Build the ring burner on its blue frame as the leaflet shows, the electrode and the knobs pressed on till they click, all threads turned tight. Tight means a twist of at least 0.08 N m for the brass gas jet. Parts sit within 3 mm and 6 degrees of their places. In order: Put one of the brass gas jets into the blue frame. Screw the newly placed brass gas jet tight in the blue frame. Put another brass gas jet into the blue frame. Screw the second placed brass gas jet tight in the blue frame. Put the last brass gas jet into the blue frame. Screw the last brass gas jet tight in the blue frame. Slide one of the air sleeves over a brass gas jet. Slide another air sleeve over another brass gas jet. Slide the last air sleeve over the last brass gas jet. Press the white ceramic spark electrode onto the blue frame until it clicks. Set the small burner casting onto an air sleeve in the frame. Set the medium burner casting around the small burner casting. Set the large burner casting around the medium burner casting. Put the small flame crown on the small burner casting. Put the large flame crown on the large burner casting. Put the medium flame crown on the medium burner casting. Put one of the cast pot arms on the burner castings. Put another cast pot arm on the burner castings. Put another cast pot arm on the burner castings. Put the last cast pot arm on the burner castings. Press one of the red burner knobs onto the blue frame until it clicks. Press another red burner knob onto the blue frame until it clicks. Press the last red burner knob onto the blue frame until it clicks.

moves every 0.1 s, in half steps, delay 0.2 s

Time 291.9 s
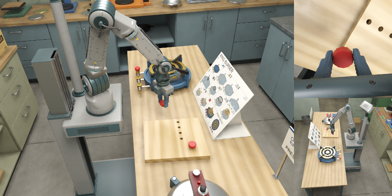C537 R512700498501600499558499418036e454576486

R477478633
R471478630
R465478628e510500535
R457482627e515504533
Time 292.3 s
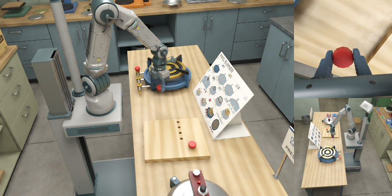C537 R509694530501600499558499418036e454574497

R450488626e526508534
R444504622
R442518620
R437538613
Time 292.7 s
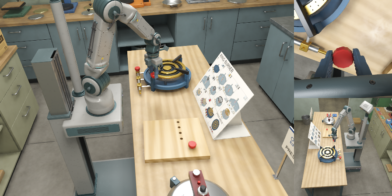C537 R500690557501600500558499418036e457575505

R434548607
R434556599
R437554591
R449544572e527534572
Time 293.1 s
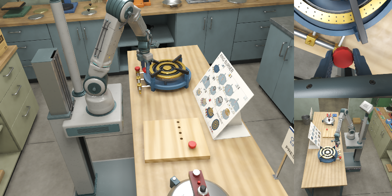C537 R488697581501600500558499418036e469580518

R463532552e517526553
R481516526e509514529
R493504511e503504510
hold
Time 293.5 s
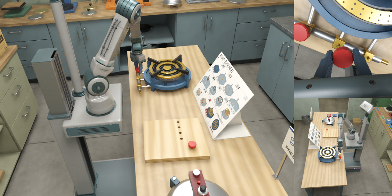C537 R477707597501600500558500418036e475587533

R500500498
hold
hold
R500508500
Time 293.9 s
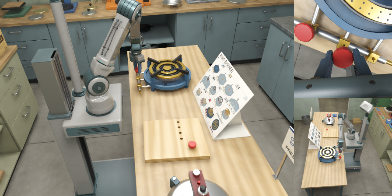C537 R476707598501600501558500418036e475588535

R500518500
R500526500
R500528498
R500524498
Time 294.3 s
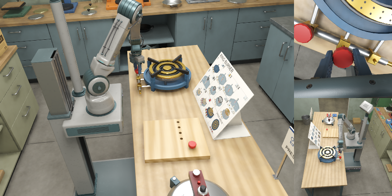C537 R476710598501600501558500418036e476588536

R500520500
R500518500
R500518500
hold
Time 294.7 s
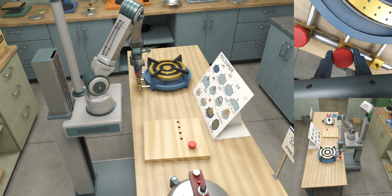C537 R476714598501600501558500418036e478591539

R500504498
hold
hold
R500510500
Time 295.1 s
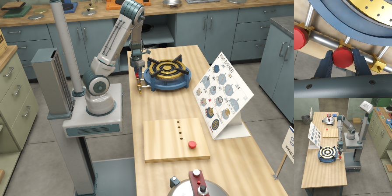C537 R476717598501600501558500418036e478592540

R500520500
R500526500
R500532500
hold
R500532498
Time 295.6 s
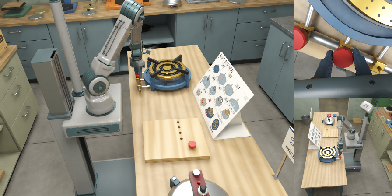C537 R476717598501600501558500418036e478592541

hold
hold
R500520498
R500512498
R500504498
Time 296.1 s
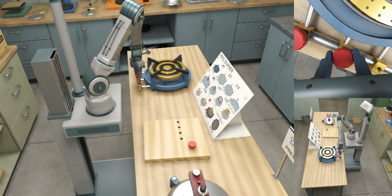C537 R476717598501600501558500418036e478592541

R500498498
R500496498
hold
hold
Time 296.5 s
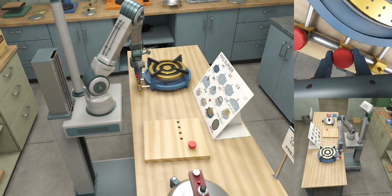C537 R476717598501600501558500418036e478592541

R498496500498500500514
hold
hold
hold
hold
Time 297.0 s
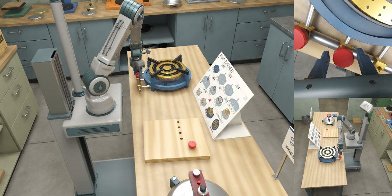C537 R476717598501600501558500418050e478591541

hold
R500472498
R502444498e486476461
R505418491502500500500e476464442
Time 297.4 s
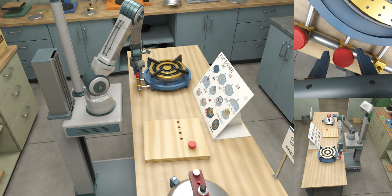C537 R476717598501600500558500418050e478592541

R514412478502500500504
R529428449
R544454417
R560470393498502502500
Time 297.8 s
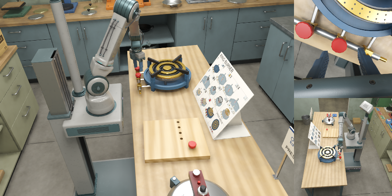C537 R478700595502600501558500418054e472585530

R566476381
R568484377e459478430
R568490375e462484440
R567498373e469488449
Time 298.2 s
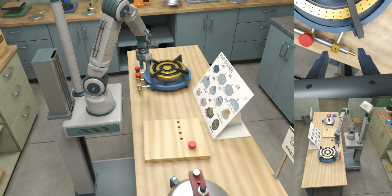C537 R490693572501600501557500418054e463577514

R565504371e479494454
R563510371
R561514371
R559516371
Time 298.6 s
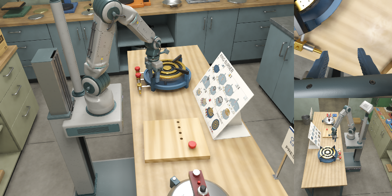C537 R504693546501600501557500418054e457575502

R559516371
R559518369e520518436
R557518370e521522432
R555516370e521526432
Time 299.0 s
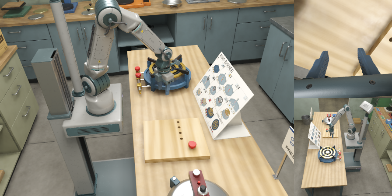C537 R516697519501600500557500418054e458576492

R553516370e521530432
R553520368
R551524368
R549528368
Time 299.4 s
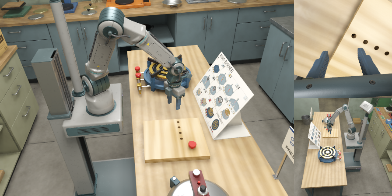C537 R527700491500600500557500418054e462582477

R547528371
R545530373e519552432
R542528381e518554436
R534524402e515546450
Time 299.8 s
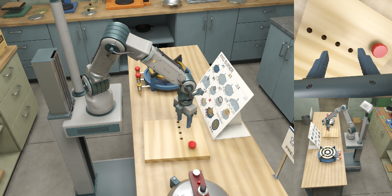C537 R536706463500600500557500418054e467591462

R525518429e513534467
R512508465e506518483
R505502489
hold
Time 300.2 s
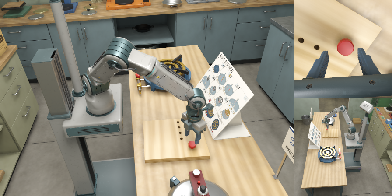C537 R542710444500600500557500418054e470601451

hold
hold
hold
hold
hold
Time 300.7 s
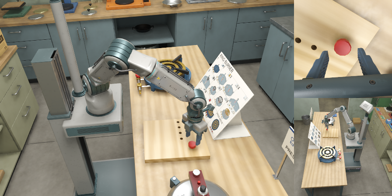C537 R543710444501600499557499418054e471602451

hold
R500512502
R500524502
R500538500
R500542500
R498536500
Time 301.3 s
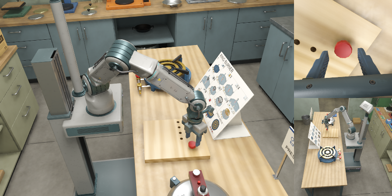C537 R543714444501600499557499418054e472603450

R500526500
R500516500
R502508500
R500504500
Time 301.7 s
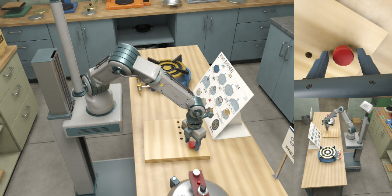C537 R543721444500600500557499418054e474606449

hold
hold
R500500500500500500460
R500498500500500500460
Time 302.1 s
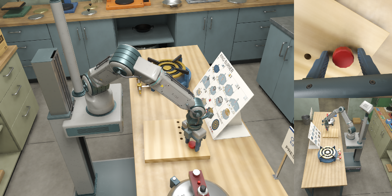C537 R543721444501600499557499418054e475607449

R500498500500500500461
hold
R500500500
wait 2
R498474504
R497450514
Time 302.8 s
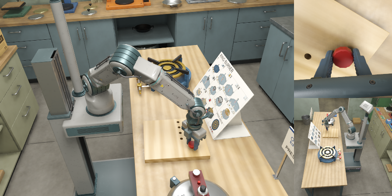C537 R543721444501600499557499418036e475607449

R492444541
R485458574e486460536
R481474606e493460547
R475486627e502460558
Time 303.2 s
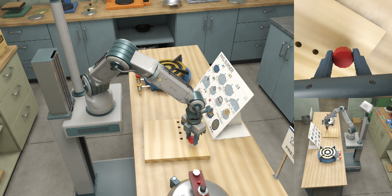C537 R542713448501600499557499418036e472601452

R470492638e506462564
R466494640e505464566
R460494637e503468566
R453494635e501470566
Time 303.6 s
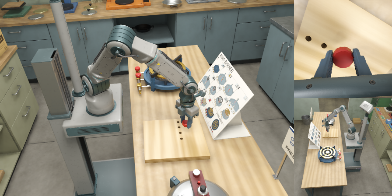C537 R537710473501600499557499418036e472593464

R449494632e501472566
R447496630e501476568
R443496628e499480568
R436496627e495482567
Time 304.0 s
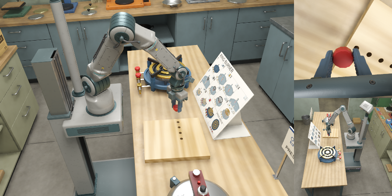C537 R528709502501600499557499418036e472586478

R430496626e493484567
R426496622e493486565
R422496619
R417498615
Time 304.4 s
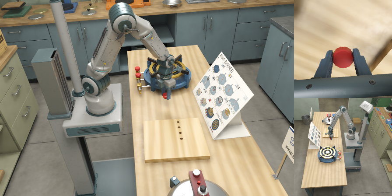C537 R518708525501600500557499418036e471582493

R413498611
R410498608
R410498602
R413500595
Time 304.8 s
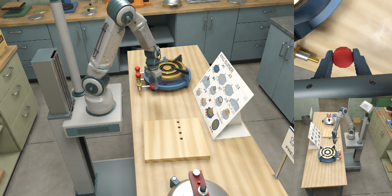C537 R499707553501600500557499418036e469580507

R429502578
R449500555
R473500529
hold
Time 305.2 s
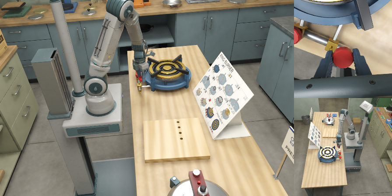C537 R481707573501600500557499418036e467580520

R500500500
hold
hold
hold
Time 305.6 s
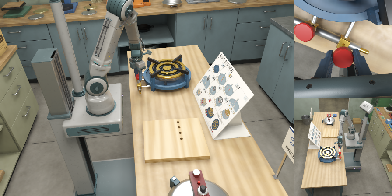C537 R478707577501600501557500418036e467580523

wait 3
R500514500e517508504
R500528500
R502534500
R500530500
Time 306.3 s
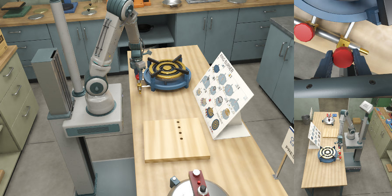C537 R478707577501600501557500418036e468580523

R500528500
R500524500
R500516500
hold
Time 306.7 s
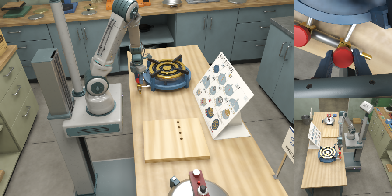C537 R478715577501600501557500418036e472584527

hold
hold
R500510500
R500520500
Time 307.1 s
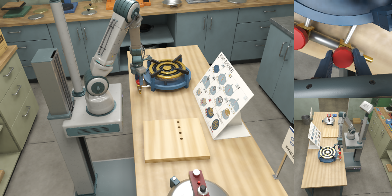C537 R478717577501600501557500418036e473584529

R500526498
R500530500
R500532498
hold
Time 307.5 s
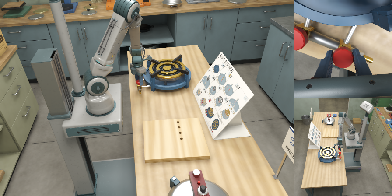C537 R478717577501600501557500418036e473585530

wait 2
R500518498
R500510498
R500504498
R500498500
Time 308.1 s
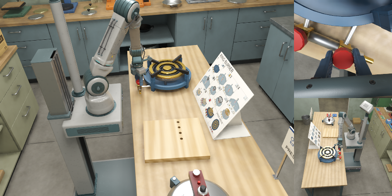C537 R478718577501600501557500418036e473585530

R500496500
hold
hold
R500496500500498500514
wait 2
